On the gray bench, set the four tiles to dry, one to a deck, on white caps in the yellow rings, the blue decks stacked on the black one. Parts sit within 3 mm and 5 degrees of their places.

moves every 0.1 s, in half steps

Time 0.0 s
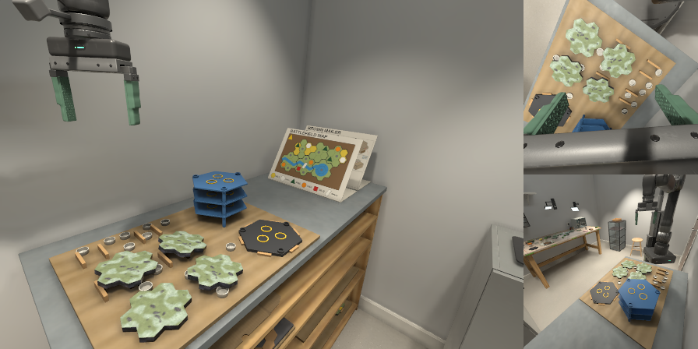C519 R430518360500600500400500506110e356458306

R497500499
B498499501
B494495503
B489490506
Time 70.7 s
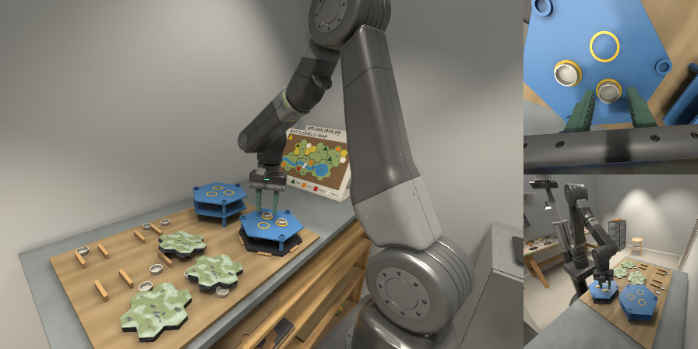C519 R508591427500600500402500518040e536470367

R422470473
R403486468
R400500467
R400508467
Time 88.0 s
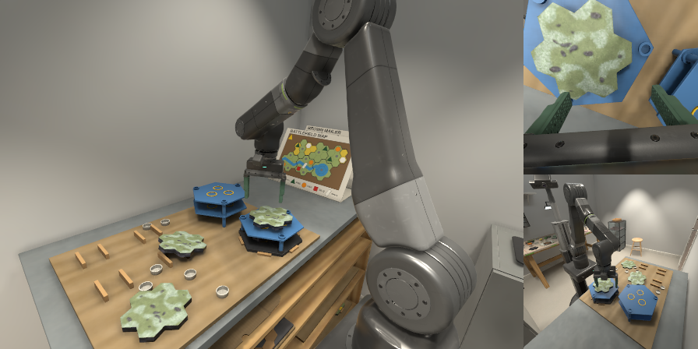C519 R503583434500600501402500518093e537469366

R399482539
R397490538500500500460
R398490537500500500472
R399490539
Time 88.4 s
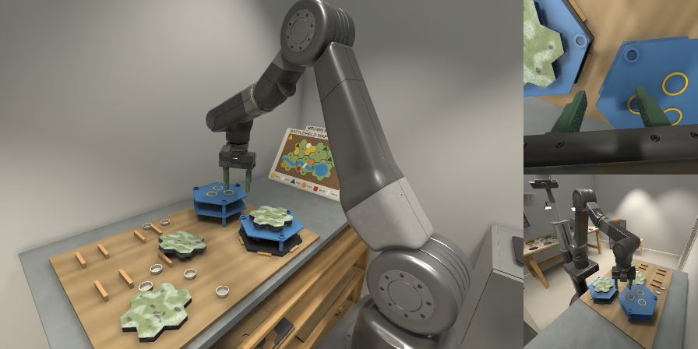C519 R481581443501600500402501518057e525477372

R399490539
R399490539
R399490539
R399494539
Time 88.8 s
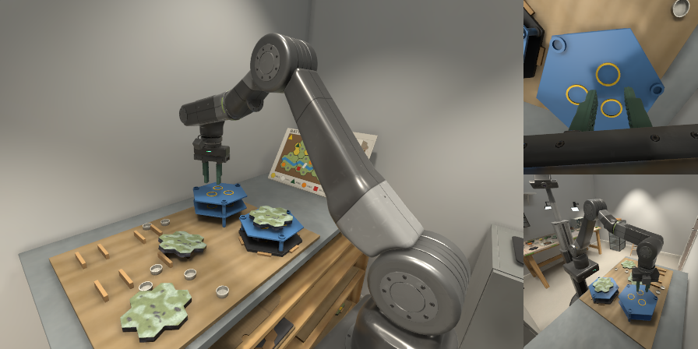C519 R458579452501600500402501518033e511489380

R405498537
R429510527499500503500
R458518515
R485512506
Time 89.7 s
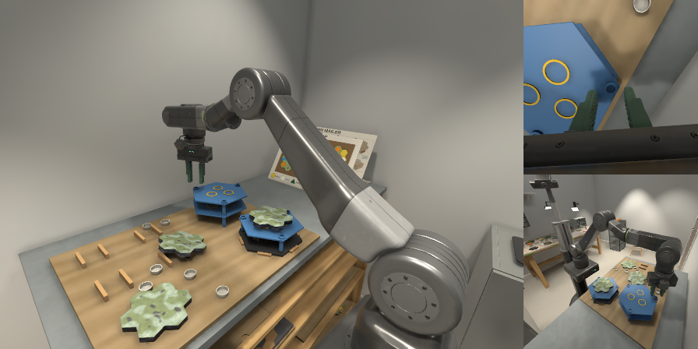C519 R445582457500600500402500519033e501503386

R502528499
R502530499
R502522499
hold
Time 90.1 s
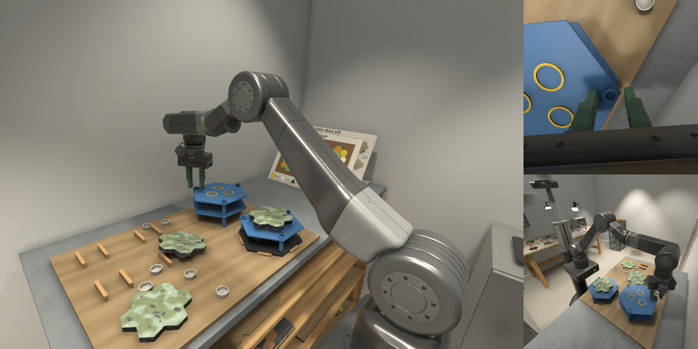C519 R445588458500600500402500519033e500504387

R502502499
R502498499502500499467
hold
R501498497500500500500
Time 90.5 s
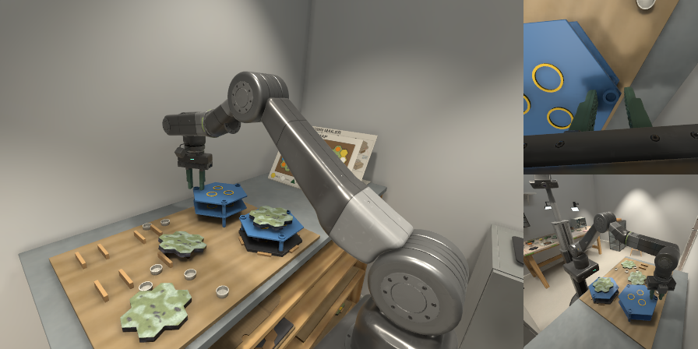C519 R445588458500600500402500519033e500504387

hold
hold
hold
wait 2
R502492499
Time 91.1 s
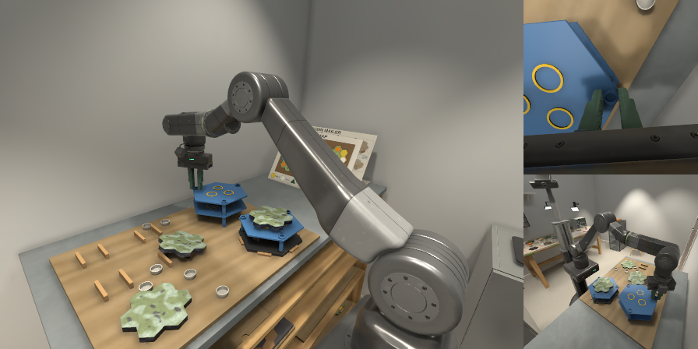C519 R445588458500600500402500519019e500504387

R504482498
R512468493
R523458482
R548458465
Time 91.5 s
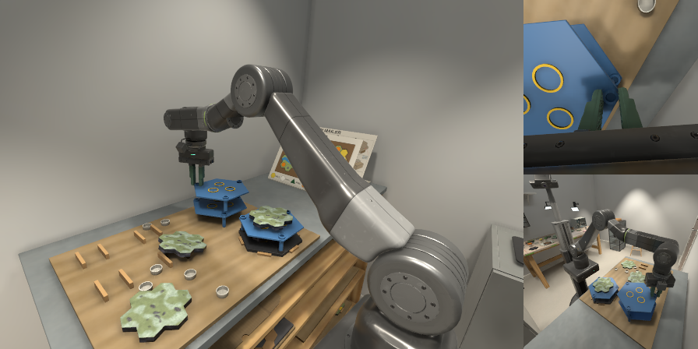C519 R447583456499600500402499519019e502500385

R572464449
R582470441
R583476438
R584478440
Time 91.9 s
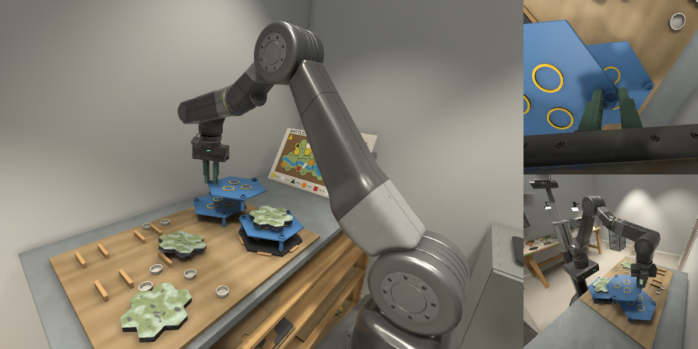C519 R461577446499600501402499519019e515483375

R584478440
R585480439
R584488440500500500500
R577508445
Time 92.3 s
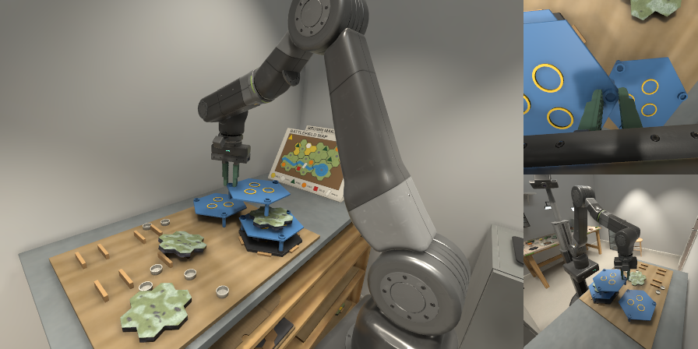C519 R481573431499600501402498518019e529471363

R565528452
R540538471
R514534488
R503520497
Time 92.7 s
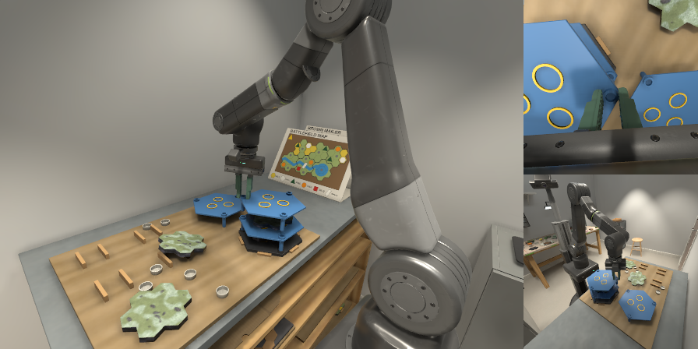C519 R490580424499600500402499519019e533469360

hold
hold
hold
hold
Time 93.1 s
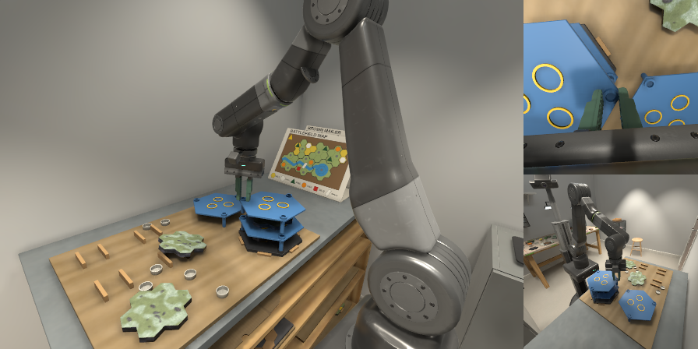C519 R490581424499600500402499518019e532469361

R500508500498500496500
R499518498496500495500
R499520498
R502516499500500500514
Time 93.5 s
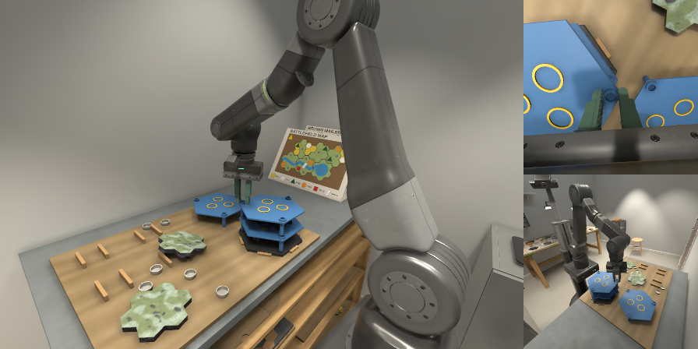C519 R490584424501600499402501518019e530470363

R504508498
hold
hold
hold
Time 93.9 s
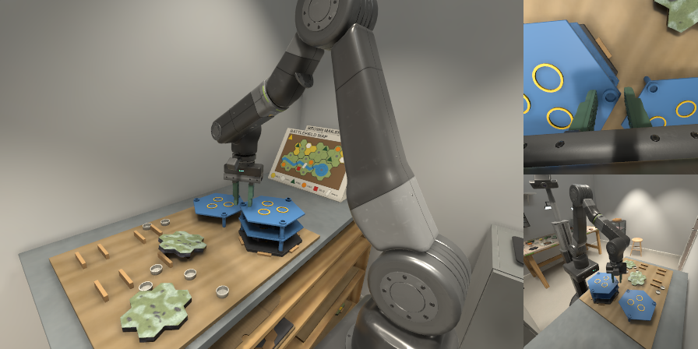C519 R490586424501600499402501518033e530471363

hold
R497482499500500500507
R488466498
R456470503
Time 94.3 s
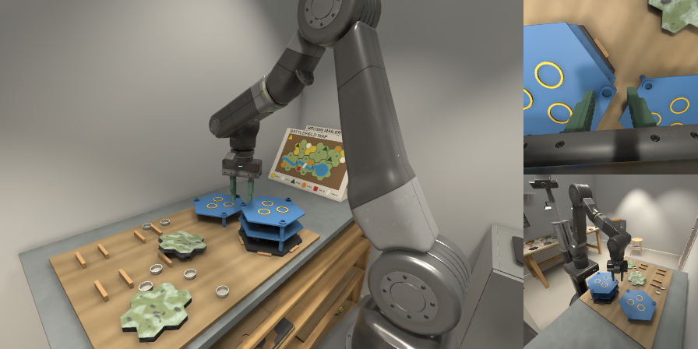C519 R488581424500600499402501518040e530470362

R421488508
R403508511
R401520510
R402526509
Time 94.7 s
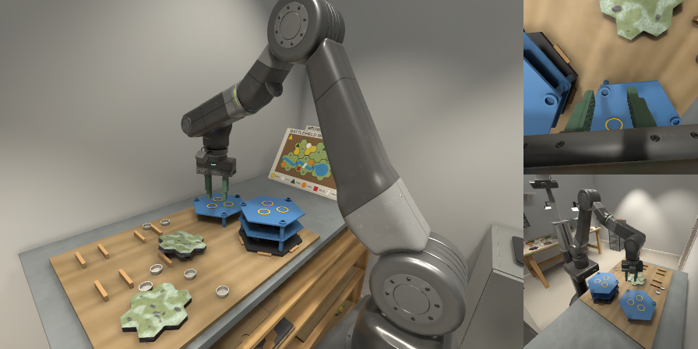C519 R467584427501600499402501519040e519477366

R403526511
R403526511501500502500
R401526512
R403528511
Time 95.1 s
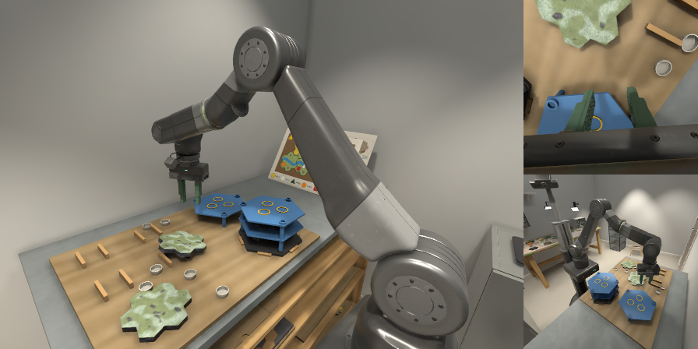C519 R445590430501600499402501518040e504488371

R404530509503500501500
R409536509
R418544510
R449546508
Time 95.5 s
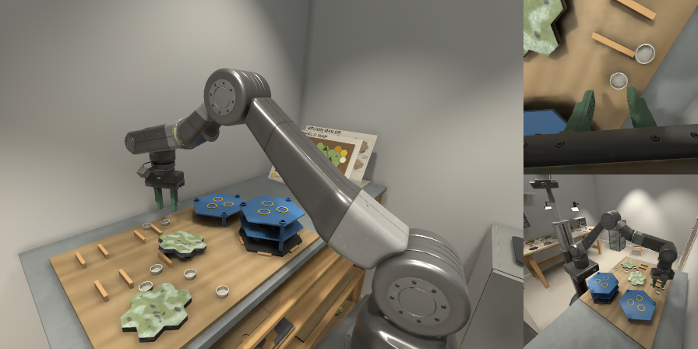C519 R427597432501600500402501519040e490504374

R477538503
R496518500
hold
hold
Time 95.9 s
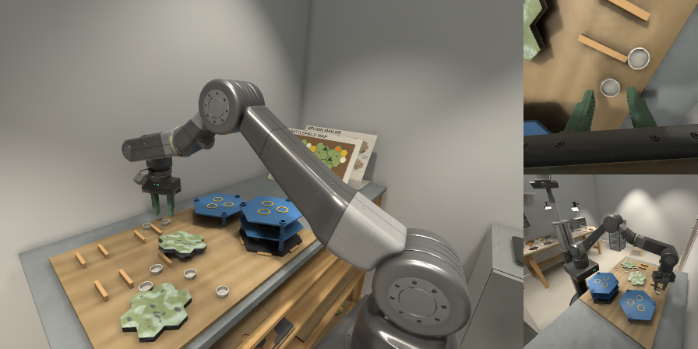C519 R424603433501600500402501519040e487509375

hold
hold
hold
R504498500
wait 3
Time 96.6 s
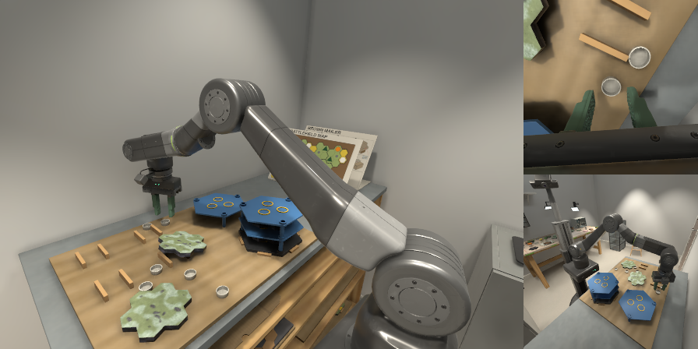C519 R424603433501600500402501519040e488508375

R502516499
R502532499
R502534499
R502524499501500502500
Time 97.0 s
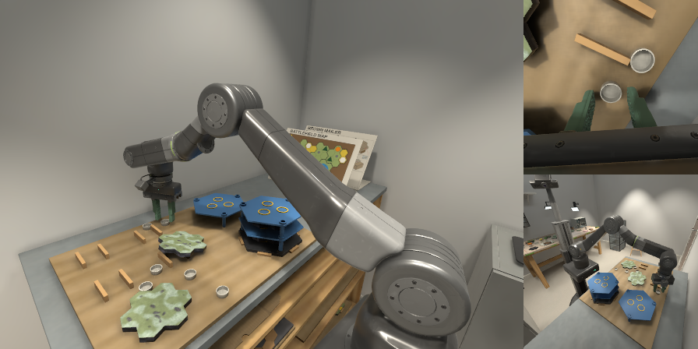C519 R424608433501600500402501519040e487511376

R502514499
hold
hold
R504496498500500500485
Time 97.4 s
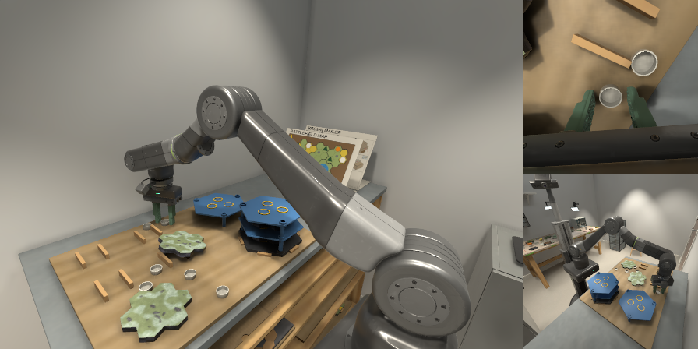C519 R424610433500600500402500519040e486511376

hold
R502498499
hold
hold
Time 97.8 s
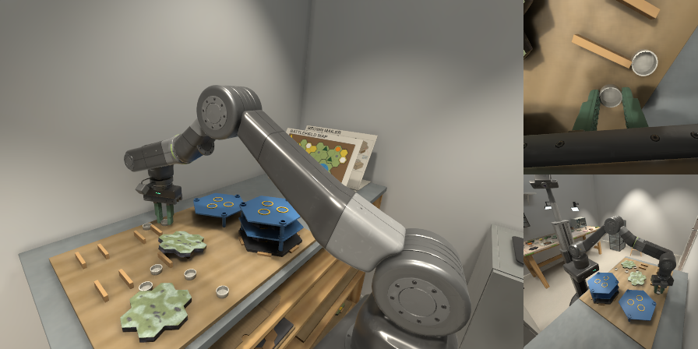C519 R424610433500600500402500519028e486511376

hold
hold
R502498499500500500497
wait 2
R503478501
R506452500
R518422497
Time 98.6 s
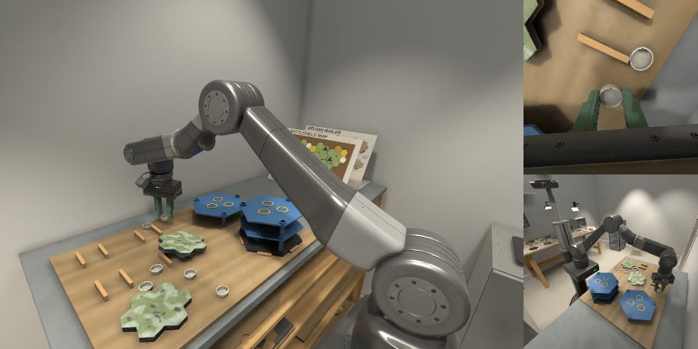C519 R425603433500600500402500519028e487509376

R535406495
R560412493
R582430488
R598450486
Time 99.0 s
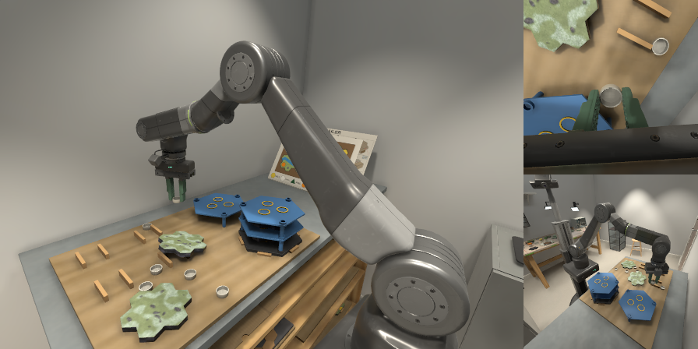C519 R439586431500600500402500518028e499494371

R608468484
R612478485
R612482485
R611484485
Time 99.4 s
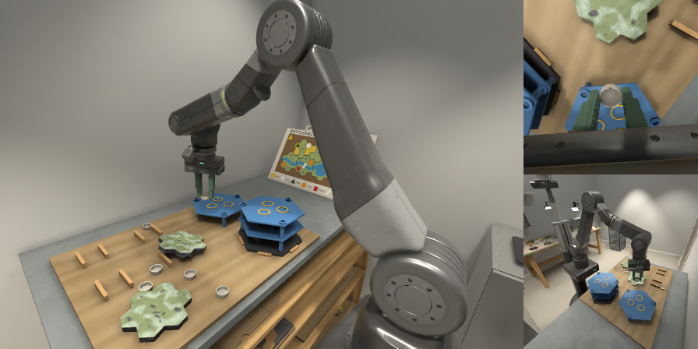C519 R460582428500600500402500518028e514479366

R611484485
R612484485
R612484483
R612484483
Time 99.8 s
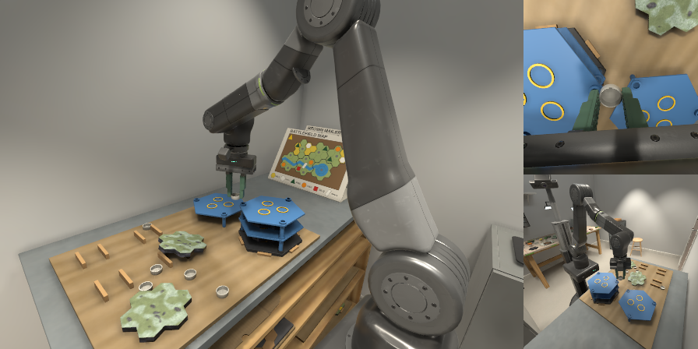C519 R487578424500600500402500518028e530470361

R612482483
R611484485
R608488484
R604504484
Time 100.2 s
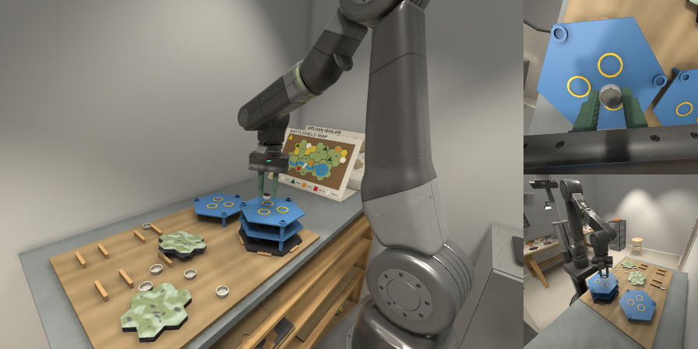C519 R511576420500600500402500518028e544464354

R590522487
R555532493
R520532496
R501520497
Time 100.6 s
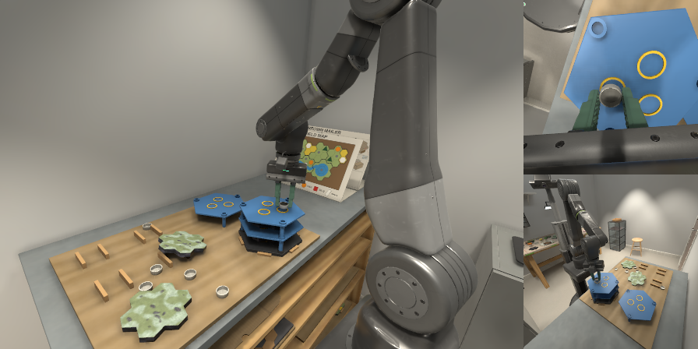C519 R521583419500600500402500518028e547463354

R497506499
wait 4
R499500498
hold
R499500498
hold
hold
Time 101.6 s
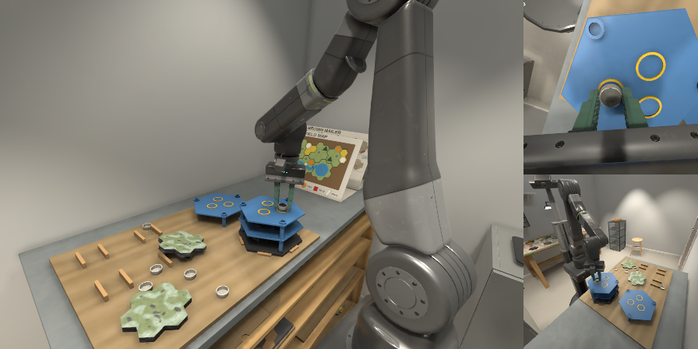C519 R520583419500600500402500518028e547463354

R499502498
R499504498
R501506497
R502508499500500500513
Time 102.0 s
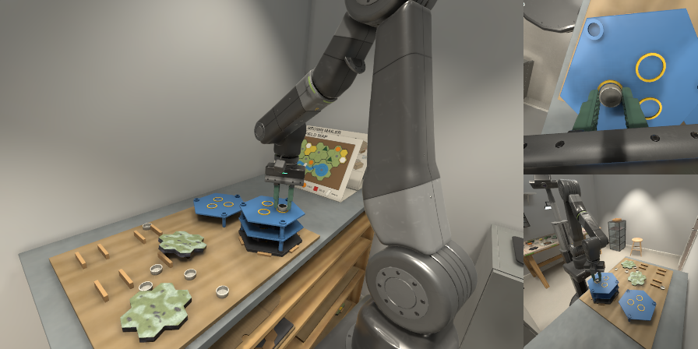C519 R520584418500600500402500518028e546463355

hold
hold
hold
hold
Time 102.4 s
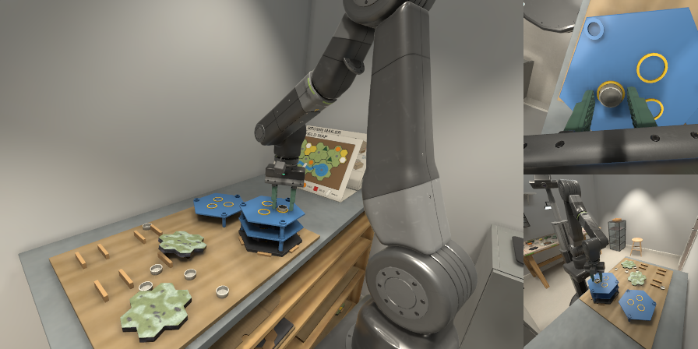C519 R520585419500600500402500518041e546464355

hold
R498478496
R495460489
R480458461
